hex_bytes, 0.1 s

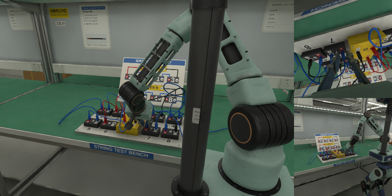R -7 441 781, 17 76 62, -97 0 26, 25. Base. Camera 1357, 0 37 93, 100 1 0

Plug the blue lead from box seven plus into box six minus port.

7B4807729800800800CBA800800800
